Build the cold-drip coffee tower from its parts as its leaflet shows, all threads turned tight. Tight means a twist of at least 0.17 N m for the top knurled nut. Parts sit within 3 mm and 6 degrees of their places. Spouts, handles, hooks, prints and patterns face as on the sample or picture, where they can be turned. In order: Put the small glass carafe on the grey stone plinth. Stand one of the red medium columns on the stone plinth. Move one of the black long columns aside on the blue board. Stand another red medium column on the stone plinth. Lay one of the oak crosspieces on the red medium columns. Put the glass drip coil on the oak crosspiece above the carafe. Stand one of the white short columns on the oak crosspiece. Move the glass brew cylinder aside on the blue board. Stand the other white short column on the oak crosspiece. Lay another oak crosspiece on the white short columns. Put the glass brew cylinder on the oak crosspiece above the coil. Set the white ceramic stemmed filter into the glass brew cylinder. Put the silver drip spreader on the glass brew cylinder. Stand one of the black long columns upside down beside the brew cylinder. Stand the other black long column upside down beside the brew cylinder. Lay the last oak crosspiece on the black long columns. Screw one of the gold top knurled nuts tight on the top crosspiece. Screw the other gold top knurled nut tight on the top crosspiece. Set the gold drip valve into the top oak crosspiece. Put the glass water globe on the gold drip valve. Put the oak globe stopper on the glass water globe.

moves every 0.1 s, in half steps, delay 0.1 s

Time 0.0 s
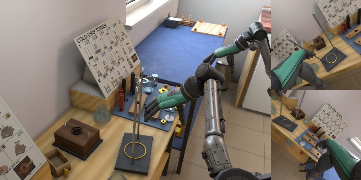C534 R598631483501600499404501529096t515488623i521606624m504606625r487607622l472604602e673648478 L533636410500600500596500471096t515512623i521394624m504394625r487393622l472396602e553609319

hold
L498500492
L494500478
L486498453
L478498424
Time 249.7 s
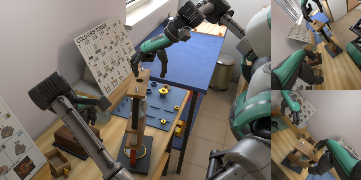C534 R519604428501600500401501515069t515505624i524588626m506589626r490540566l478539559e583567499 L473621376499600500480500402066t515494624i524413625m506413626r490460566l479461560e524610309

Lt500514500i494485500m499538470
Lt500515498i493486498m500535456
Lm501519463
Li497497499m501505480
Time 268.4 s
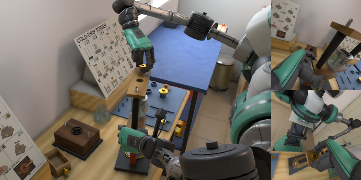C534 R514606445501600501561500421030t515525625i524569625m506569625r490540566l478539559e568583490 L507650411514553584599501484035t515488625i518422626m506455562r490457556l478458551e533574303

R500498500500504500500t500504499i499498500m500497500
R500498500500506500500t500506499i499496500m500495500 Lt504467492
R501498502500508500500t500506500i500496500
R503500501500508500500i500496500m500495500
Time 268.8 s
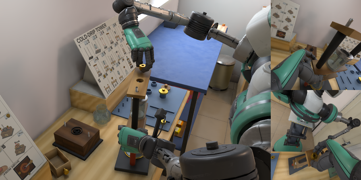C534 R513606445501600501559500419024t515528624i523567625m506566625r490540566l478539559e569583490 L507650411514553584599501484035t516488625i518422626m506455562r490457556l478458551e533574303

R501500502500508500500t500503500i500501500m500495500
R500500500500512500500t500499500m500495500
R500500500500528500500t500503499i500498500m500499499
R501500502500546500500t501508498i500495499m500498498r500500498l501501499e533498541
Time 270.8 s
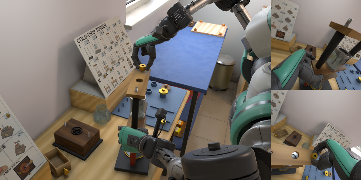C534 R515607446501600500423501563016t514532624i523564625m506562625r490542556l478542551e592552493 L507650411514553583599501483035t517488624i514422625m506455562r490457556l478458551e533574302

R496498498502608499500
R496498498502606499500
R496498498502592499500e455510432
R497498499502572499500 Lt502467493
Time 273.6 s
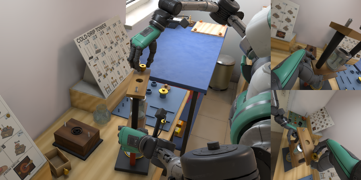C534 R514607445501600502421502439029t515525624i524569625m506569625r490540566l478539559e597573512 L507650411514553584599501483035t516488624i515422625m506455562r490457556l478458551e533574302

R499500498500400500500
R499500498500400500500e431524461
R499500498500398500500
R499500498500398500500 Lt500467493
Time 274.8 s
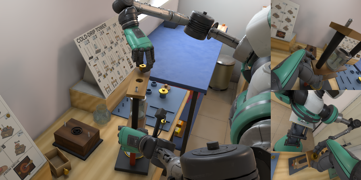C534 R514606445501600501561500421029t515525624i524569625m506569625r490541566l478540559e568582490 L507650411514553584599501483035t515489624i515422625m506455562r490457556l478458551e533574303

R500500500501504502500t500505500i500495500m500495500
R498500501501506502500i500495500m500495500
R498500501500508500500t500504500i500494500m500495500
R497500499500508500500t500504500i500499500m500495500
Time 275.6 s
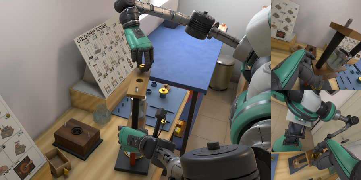C534 R513606445501600501554501416018t515531625i524565626m506563626r490541566l478540559e570582492 L507650411514553584599501484035t515488624i515422625m506455562r490457556l478458551e533574303

R501500502500574500500t501508498m500496498r500500497l501500497e552496560
R499500503498596501500r500500497
R502500503498606501500t502510497i499493498m500496499l500500498e581486569
R501500502498608501500t502511497i499492498m499495499r500500497l500500498
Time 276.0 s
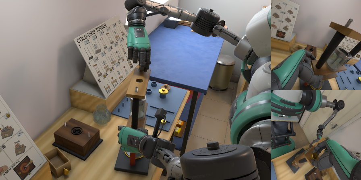C534 R514607445501600502508501400017t514531624i524564626m507562625r490540562l479540556e579582502 L507650411514553584599501483035t515488624i515422625m506455562r490457556l478458551e533574302

R501500502500608500500l500500498
R502500499501608502500r500501497l500501498e568456526 L500500500
R502500499501608502500t503511497r500501497l500501498
R502500499498610501500l500501498
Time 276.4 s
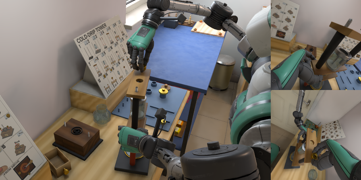C534 R514607445502600502436502423016t514531624i525563626m506561625r490540559l479540554e594576511 L507650411514553584599501483035t515488624i515422625m506455562r490457556l478458551e533574302

R502500499498610501500e523432476
R501500497500608500500r500501499l500501498
R501500497500608500500
R500500496500610500500e468432430
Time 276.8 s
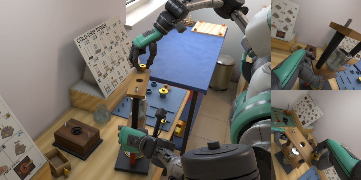C534 R514607446501600501401501490016t514531624i525563626m506561625r490541557l478541552e599563507 L507650411514553583599501484035t515488624i515422625m506455562r490457556l478458551e533574302

R498500497502610499500i498493498r499501499
R498500497502610499500e451446406
R498500497502610499500
R498500497502610499500e444474403
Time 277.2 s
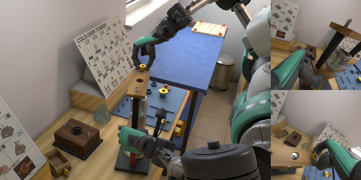C534 R514607446501600500422500563016t514531624i524562626m506561625r490543556l478542551e592551492 L507650411514553584599501484035t514488624i515422625m506455562r490457556l478458551e533574303

R496500498501610497500
R496500498501608497500
R498500497501592497500t505512497e452512431
R498500497502572499500
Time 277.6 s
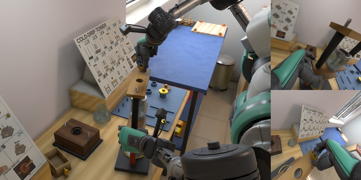C534 R514607446500600501488499599016t513531624i524562626m506561625r489543556l478542551e581548475 L507650411513553584599501484035t515488624i515422625m506455562r490457556l478458551e533574303

R498500497502542499500
R499500498499516498500
hold
hold
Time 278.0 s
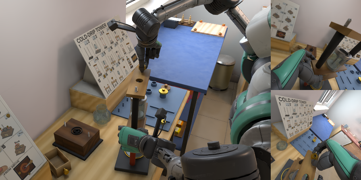C534 R514607445500600502522498598016t514531624i524563626m506561625r489543556l478542551e577550468 L507650411514553584599501484035t515488624i515422625m506455562r490457556l478458551e533574303

R498500501500500500500
hold
hold
hold
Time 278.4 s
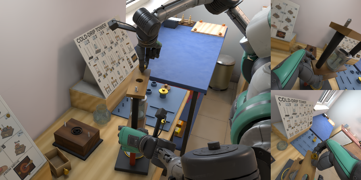C534 R514607445499600502522498598016t514531624i524562626m506561625r489543556l478542551e577550469 L507650411513553584599501484035t515488624i515422625m506455562r490457556l478458551e533574303

R497500499499496498500t505511497i499494498m500497498
R499500498500490496500t502504499i500498499m500499499
R499500498500474496500t500499500i500501500m500501500
R497500499499456498500t500499500i500501500
R499500498499432498500t500499500i500502500m500502500
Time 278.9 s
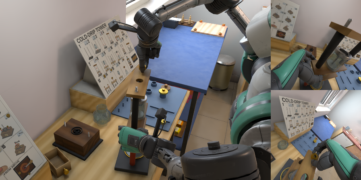C534 R514607445500600502513498599018t514529624i524563626m505561625r489543556l478542551e578549470 L507650411514553584599501484035t515488624i515422625m506455562r490457556l478458551e533574303

R500500500499412498500t500498500i500502500m500502500e542490559
R500498500499402498500t500496500i500505500m500505500
R502498499500400500500t501495500m500506500r501498503l500499501
R503500501500400500500t501497500m501504500r500498506l501498505e549520582
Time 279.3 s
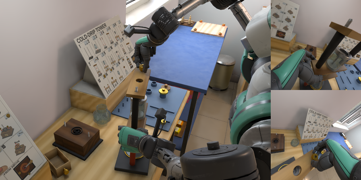C534 R514607446501600501457500590024t514527624i524566626m505565625r489543556l478542551e585548481 L507650411514553584599501483035t514488624i515422625m506455562r490457556l478458551e533574303

R501500502500400500500t501500500r500499505l500499504
R501500502500400500500r500500503l501499506
R499500503500402500500r500500502e539552574
R499500503500402500500r500500502l501499504
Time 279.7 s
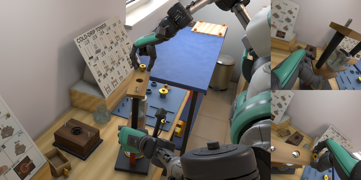C534 R514607445501600501408501540030t515525624i524569626m506569625r490541561l478540556e595554498 L507650411514553584599501483035t514488624i515422625m506455562r490457556l478458551e533574303

R498500501499400498500r500500502l500500502
R498500501499400498500r500500502l500500501e508564542
R497500502497402499500r500500502
R497500502497402499500
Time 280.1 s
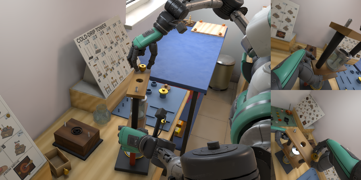C534 R514607445501600502405502470029t515525624i524569626m506569625r490541564l478539559e599567510 L507650411514553584599501484035t514488624i515422625m506455562r490457556l478458551e533574302

R498500501499400498500e463548502
R497500499499400498500
R497500499500400500500
R497502499500400500500
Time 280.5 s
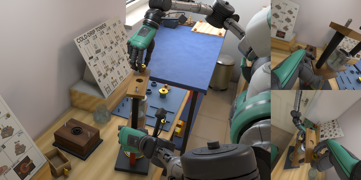C534 R514607445501600501448502415029t515525624i524569626m506569625r490541565l478539559e592577511 L507650411514553583599501484035t514488624i515422625m506455562r490457556l478458551e533574303

R499502498500398500500e426520450 Lt502467493
R499502498500398500500
R499500498500402500500
R499500498502416499500e443494432
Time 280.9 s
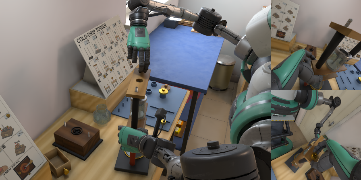C534 R514607445500600501517500401029t515525624i524569626m506569625r490541565l478539559e578582501 L507650411514553583599501484035t515488624i515422625m506455562r490457556l478458551e533574303

R501500497502434499500
R502498499502462499500
hold
hold
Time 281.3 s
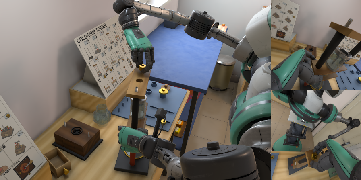C534 R514607445501600500560499420029t515525624i524569626m506569625r490541565l478539559e569582490 L507650411514553584599501483035t515488624i515422625m506455562r490457556l478458551e533574303

hold
hold
R499500498501504502500t500505500i500494500m500495500
R497498499501506502500
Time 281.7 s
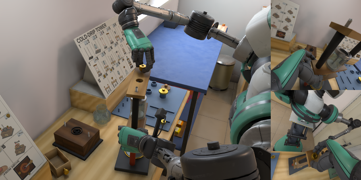C534 R514607445501600501561500421029t515525624i524569626m506569625r490541565l478539559e569582490 L507650411514553584599501483035t515488624i515422625m506455562r490457556l478458551e533574302

R498498501500508500500t500505500i500494500m500495500
R501498502500508500500t500504500i500498499m500495500
R501500502500508500500t500504500m500495500
R498500501500510500500t500501499i499496499m500500499
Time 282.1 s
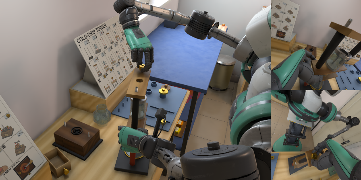C534 R514606445501600501556500417018t515530625i524565626m506562626r490541565l478539559e569582491 L507650411514553584599501483035t515488624i515422625m506455562r490457556l478458551e533574302

R498500501500524500500t501505498i499494499m500498498
R501500502500544500500t501509497i499492499m500496498r500500497l501500497
R501500502500570500500t502511497i499492498m500495498e551498558
R499500503500588500500r500500497
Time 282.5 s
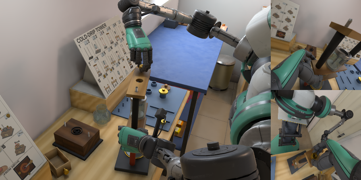C534 R514607445501600501536501407017t514531624i524563626m507562625r490541564l479539558e572582495 L507650411514553584599501483035t515488624i515422625m506455562r490457556l478458551e533574303

R501500502500598500500r500500497l501500498e573486563
R501500502498602501500l501500498
R501500502498604501500r500500497l500500498
R503500501499602503500t503511497l500500498e570464532
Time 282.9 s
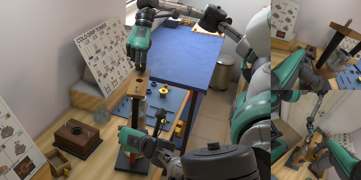C534 R514607445502600501467502405016t514531624i524563626m507562624r490540561l479539555e586580507 L507650411514553584599501483035t515488624i515422625m506455562r490457556l478458551e533574302

R502500499501600502500r500501497l500500498
R502500499500600500500
R502500499498602501500r500501498l500501498e532440487
R501500497498602501500
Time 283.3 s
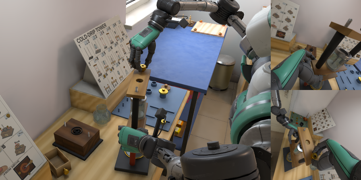C534 R514607446502600501413502451016t514531624i524563626m507561624r490541558l479539553e598572511 L507650411514553584599501483035t515488624i515422625m506455562r490457556l478458551e533574302

R501500497500602500500
R500500496502602499500r499501499l500501499e483430442
R500500496502602499500
R498498497502602499500
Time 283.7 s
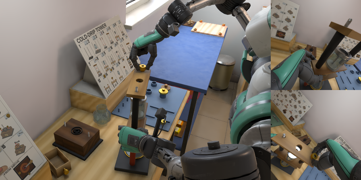C534 R514607446501600500402501521016t514531624i524563626m507561624r490542556l478541551e598558504 L507650411514553583599501483035t515488624i515422625m506455562r490457556l478458551e533574302

R498500497502604499500e453450414
R497500495502604499500
R497500495503602501500t505512497r500501500l500501500
R498500497502602499500e448490412
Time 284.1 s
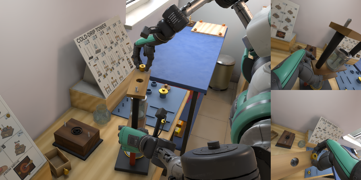C534 R514607446501600500441500581016t513531624i524562626m507561624r490542556l478541551e590548488 L507650411514553584599501483035t515488624i515422625m506455562r490457556l478458551e533574303

R496500498502602499500
R495500496501600497500
R496500498499586498500e458516441
R496500498499568498500
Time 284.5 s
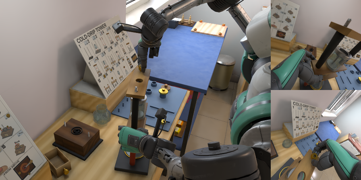C534 R514607445501600501508499600016t514531624i524563626m507562624r490543556l478542551e580548472 L507650411513553584599501484035t515488624i515422625m506455562r490457556l478458551e533574303

R499500498500540500500
R499500498t506512497m499496499
hold
hold
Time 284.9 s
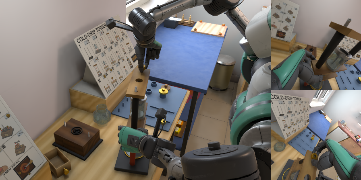C534 R514607445500600501531499595016t514531624i524563626m506561625r490543556l478542551e576550467 L507650411513553584599501484035t515488624i515422625m506455562r490457556l478458551e533574303

R498500501500500500500
hold
hold
hold
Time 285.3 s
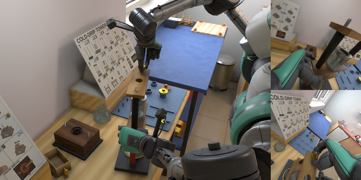C534 R514607445499600502531499595016t514531624i524563626m506561625r490543556l478542551e576550467 L507650411513553584599501484035t515488624i515422625m506455562r490457556l478458551e533574302

Rt505511497m500497499
R497500499499496498500t503505499i499497500m500499500
R497500499500490496500t500499500i500501500m500501500
R497500499500474496500
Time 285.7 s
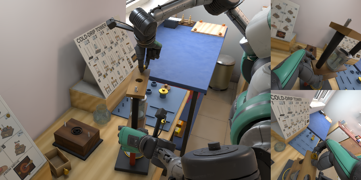C534 R514607445499600502530499595017t514530624i524563626m506561625r490543556l478542551e576550467 L507650411513553584599501484035t515488624i515422625m506455562r490457556l478458551e533574303

R499500498499454498500t500499500i500502500m500502500
R500500500499428498500t501498500i500503500m500502500
R502500499499410498500t501497500i500504500m500503500e543484558
R503498501500400500500t501496500i500504500m500505500r500500503l500500502
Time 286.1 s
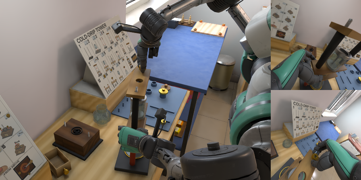C534 R514607446501600501491499600023t514528624i524566626m506565625r490543556l478542551e580549472 L507650411514553584599501483035t515488624i515422625m506455562r490457556l478458551e533574302

R503498501500398500500r500499504l501498505
R501500502500398500500m501502500r501496505l501497506e552516583
R501500502500398500500r500498505l501499503
R501500502500398500500r500501504l500500502
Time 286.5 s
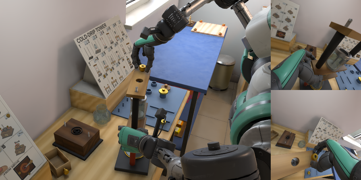C534 R514607446501600501427500568029t515525624i524569626m506569625r490540561l478540556e590549488 L507650411514553584599501483035t515488624i515422625m506455562r490457556l478458551e533574302

R499498503500398500500r500501503l500500502e541550581
R499500503500400500500r500500502
R498500501499400498500
R498502501499398498500r500499501l501500501e511566547
